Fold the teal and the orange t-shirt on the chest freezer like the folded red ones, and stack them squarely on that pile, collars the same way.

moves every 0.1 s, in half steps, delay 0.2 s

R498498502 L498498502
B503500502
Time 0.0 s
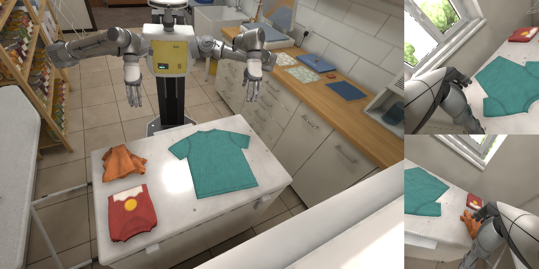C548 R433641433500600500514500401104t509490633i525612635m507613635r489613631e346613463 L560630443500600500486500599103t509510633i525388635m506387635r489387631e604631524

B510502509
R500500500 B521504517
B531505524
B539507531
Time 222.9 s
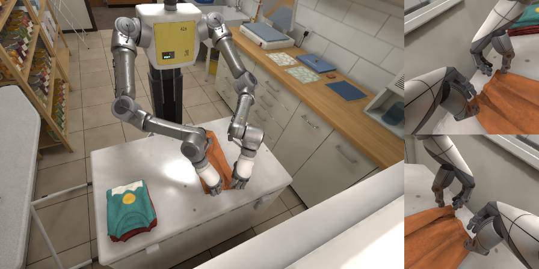C548 R522690349504599511568505426023t515531634i525570635m506571635r489571631e426640408 L547690356490599507514495599023t515469634i524430636m506429635r489428631e564634466

R499508502 L498508499
R499514502 L499514497
R499518502 L501518498
R499520502 L500520500
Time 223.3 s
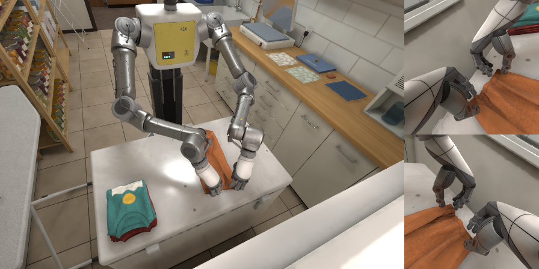C548 R522691349504599511568505426023t515531634i525570635m506571635r489571631e427640409 L547691355490599507514495599023t515469634i524430636m506429635r489428631e563634465

R499520502 L500520500
R499516502 L500516500
R499512502 L500510500
hold
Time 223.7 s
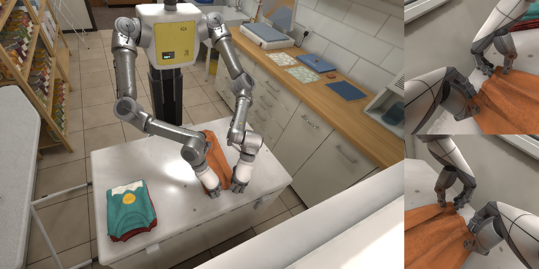C548 R522696348504599511568505427023t515531634i525570635m506571635r489571631e428642410 L547696354490599507514494599023t515469634i524430636m506429635r489428631e559635464

hold
Ri500500501
hold
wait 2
Ri500501500
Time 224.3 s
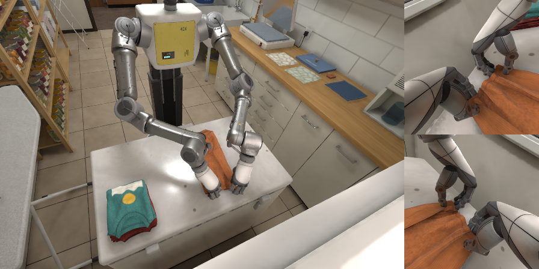C548 R522697348504599511568505426024t515531634i525570636m506571635r489571631e428643410 L547697354490599507514495599023t515469634i524430636m506429635r489428631e558635463

L499496506
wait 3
L498498504
R498500504i500501499 L498500504
R498502504 L500502504
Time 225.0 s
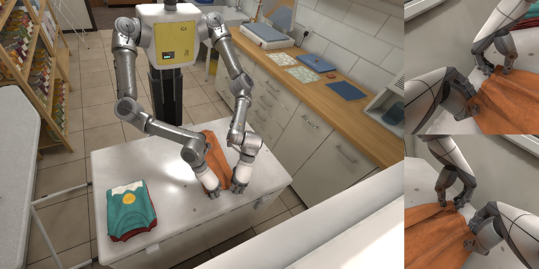C548 R522697348504599511568505426024t515531634i525571636m506571635r489571631e428643410 L547697354490599507514495599023t515469634i524430636m506429635r489428631e559635463

R499502502i501501500
R499502502502500501500 L497502505
hold
R501504503 L500502504i501499499m500499500
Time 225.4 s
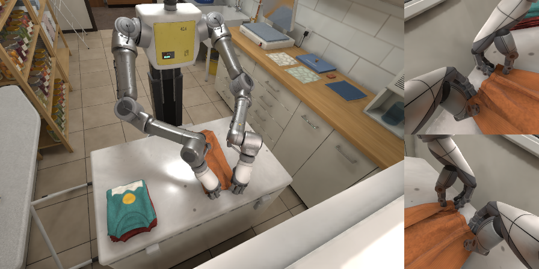C548 R522698348504599511568505426024t515531634i525571635m506571635r489571631e428643410 L547698354490599507514495599023t515469634i524430636m506430635r489428631e558635463

hold
R498504504t500499500
Ri499501501 L498502504t500501500m500499501
Li500499501
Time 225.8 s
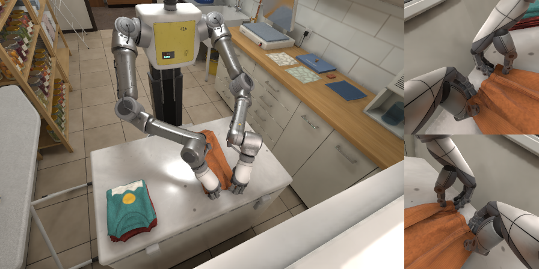C548 R522698348504599511568505426024t515531634i525571635m506570635r489571631e429643410 L547698354490599506514495599023t515469634i525429635m506430635r489428631e558636463

Rm500500501
Lm500498501
R498504504t500502500i500497500m500499501r500497500 L499502506t500497500i500501500m500501501r500503500
R496504507t501505500i500494500m500495500r500495500 L500502509t501495500i500505500m500504501r500505500
R494504508r500495500 L501502512r500505500
R494504508t501504500i500494500m500495500r500495500 L501502512t501496500i500505500m500504500r500505500
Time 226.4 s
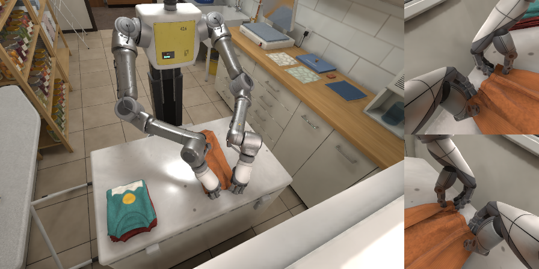C548 R522697348504599511568505427023t515531634i525570636m506570635r489571631e428643410 L547698354490599506514495599023t515469634i525429635m506430635r489429631e558636463

R494504508t501504500i500494500m500496500r500495500 L501502512t501496500i500505500m500505500r500505500
R493504510t501504500i500494499m500496500r500495500 L501502512t501496500i500505500r500505500
R493504510t501504500i500494499m500496500r500495500 L501502512t501496500i500506500m500504500r500506500
R494504508t501504500i500495500m500496500r500495500 L499502511t501496500i499506500m500504500r500506500
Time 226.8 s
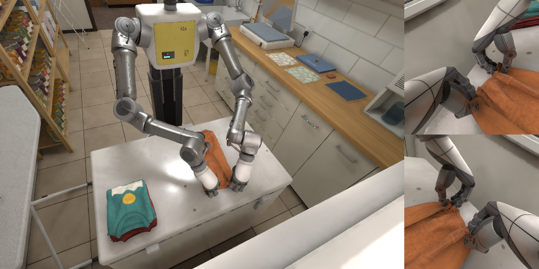C548 R521698350504599511568505426009t516536634i525561636m506563635r489563631e427644411 L547698356490599506514495599010t516463634i525436636m506437635r489436632e560637465

R494506508t501503500i500496500m500496500r500495500 L499502511t501496500i499506499m500504500r500506500
Rt501504500i500495499m500496500r500494500 Lt501496500i500507499m500505500r500506500
Rt501505500i500494499m500495500r500494500 L501504507t501495500i500507499m500505500r500506500
Rt500501500m500495500r500495500 L500506504t500499500m500505500
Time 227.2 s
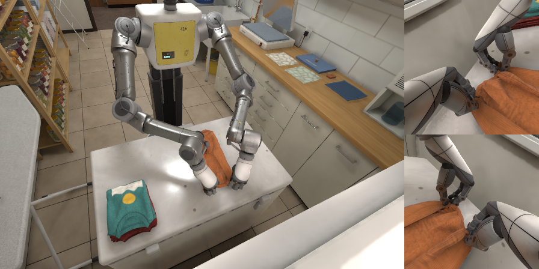C548 R520698351504599511568505427003t517539634i525557636m506559635r489557632e425644411 L547698357490599506514495599002t517460635i525441636m506441635r489444632e562638467

Rt501507498i499496499m500498499 Li499506498m500506499
Rt503526490i496487494m500493496 L500506504t501492498m500503499
Rt506542479i494479489m499488493 Lt503473490i496513494m499506496
Rt507548473i493475487m499485493 Lt506458479i494521489m499511493
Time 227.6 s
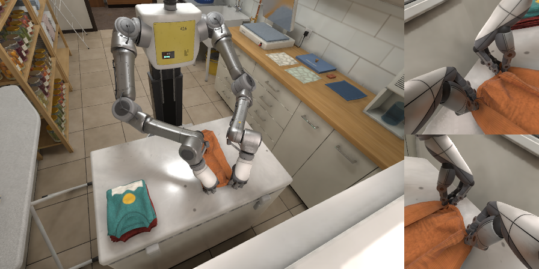C548 R520698351504599511568505427001t516538635i525554636m507557636r489552632e425644411 L547698357490599506514495599001t516462636i526445636m507445636r489449632e562638467

Rt507548473 Lt507452472i493526486m499514492
Rt507547473i493475486 Lt507453473i493527486
R499506502t507548473i493474486 Lt507453473
Rt507548473i492474486 Lt507453473
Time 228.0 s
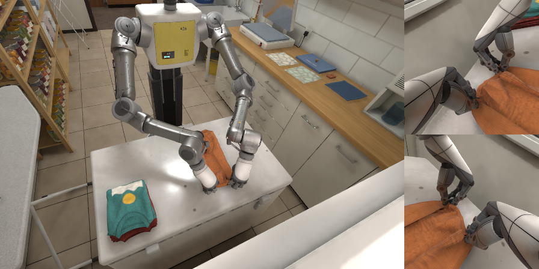C548 R520698351504599511568506427000t517540635i525553635m510557636r489551632e425644411 L547698357490599506514495599000t517459635i525444636m507444636r489449632e562638467

Rt507548473m496485492 Lt507453473
Rt507547473 Lt507453473
Rt507548473m496484492 Lt507453473
Rt507548473 Lt507453473
Rt507547473 Lt507453473
Rt507545473 Lt507453473
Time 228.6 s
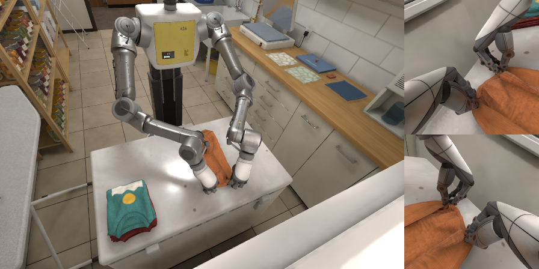C548 R520698351504599511568506427000t517541635i526553636m507557636r489551632e425644411 L547698357490599506514495599000t517459635i526444636m509443636r489449632e562638467

Rt507545473 Lt507453473
Rt506545473 Lt507453473
Rt506545473 Lt507453473
Rt506545473 Lt507453473
Rt506545473 Lt507453473
R497504501t506545473 L500504504t507453473
R497494505498500499500t506545473 L499494506498500499500t507453473
R495482509496502498500t506544473 L499482511t507453473
R494470512t506544473 L496470516497500501500t507453473i492528486
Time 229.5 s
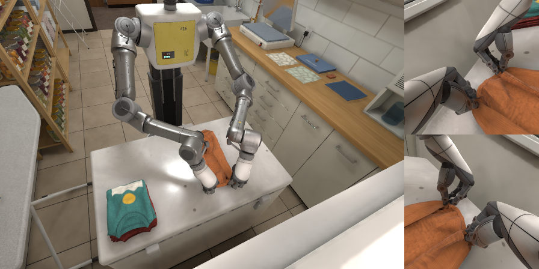C548 R520698351504599512568506427000t517544634i526554636m503552634r489550631e425644411 L547698357490599506514495599000t517459635i526444636m509443636r489449632e562638467

R494462515497500496500t506544474 L493460519496500500500t507453473
R494460520496500495500t506543474 L494458520496500500500t506457476i493526487
R493460521495500497500t506543474 L493458521495500502500t507454473i492528485m497514493
R493458521t506543474 L494458524t507454473
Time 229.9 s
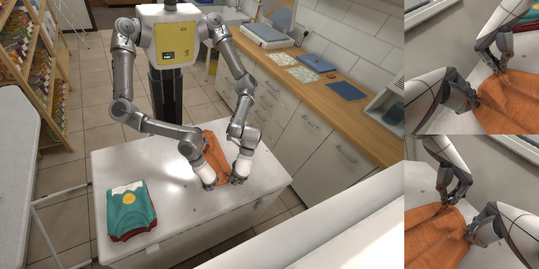C548 R519694352505599510567504426000t518545634i526555636m503552634r489550631e421645410 L547694359490599505514497599000t517458635i526444636m509443636r489449632e567639471

R493456523499500497500t506543474 L493458526497500501500t507455473i492529485
R491454527499500497500t506543474 L492454529t506457474
R490454533498500499500t506543474 L489452535497500501500t506457474
R488452537498500499500t506543474 L487452538497500501500t506457474
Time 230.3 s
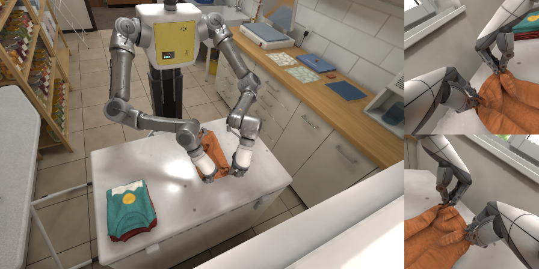C548 R518683357508599507567499426000t518545634i526555636m503552634r489550631e416645410 L546683364490600501513501599000t518454634i527442637m503450633r489450631e572640475

R489456539499500497500t506543474 L488456541497500501500t506458474i491531484
R487462543499500497500t506543474 L486462545t506458474
R485468546498500499500t506543474 L486468549499500502500t506458474
R485470551498500499500t506543474e480500499 L483470554497500501500t506458474
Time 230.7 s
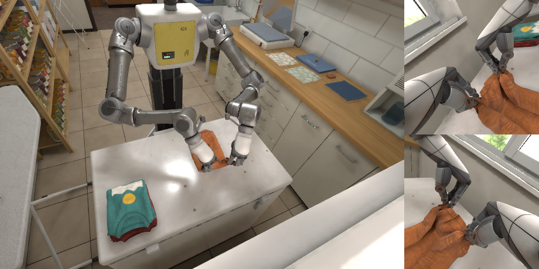C548 R516675364510599505567497426000t518545634i526555636m503552634r489550631e411644410 L543674371490599499513503599000t518454634i527441637m503450633r489450631e578641481

R482472556498500499500t506543474 L481472558t506458474e523506530
R480478560498500499500t506543474 L480478561499500502500t506458474e522506532
R481482562499500497500t506543474 L480482564497500501500t506458474
R482490561499500497500t506543474 L480492564497500501500t506458474
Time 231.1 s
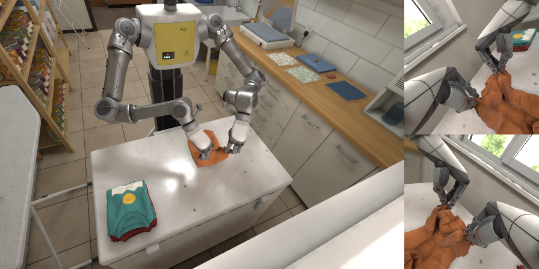C548 R513668374511599503566495425000t518545634i526555636m503552634r489550631e406645410 L540668382490599496513505599000t518454634i527441637m503450633r489450631e583643488

R480498560496500498500t506543474 L479498563497500501500t506458474
R480508560496500498500t506543474 L480508564496500500500t506458474
R480516560497500496500t506543474 L480516564495500502500t506458474
R483520559496500495500t506543474 L480522561495500502500t506458474
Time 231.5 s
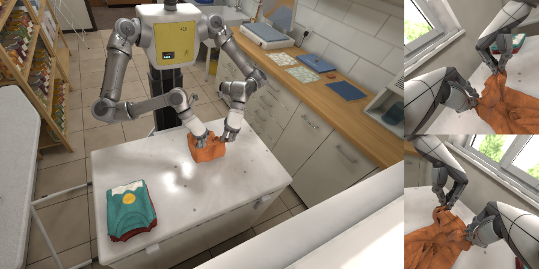C548 R508665388514599500566491425000t518545634i526555636m503552634r489550631e402649413 L535664397489599493512508599000t518454634i527441637m503450633r489450631e587647497

R483522554496500495500t506543474 L481524558495500502500t506458474
R483528550492500494500t506543474 L483526554490500502500t506459475i491530485m502508495
R484534548489502490500t506543474 L484532553486500502500t505463479i492528487m503507496
R485536546489502490500t506543474 L486538549486498502500t504466482i492526488m503506496
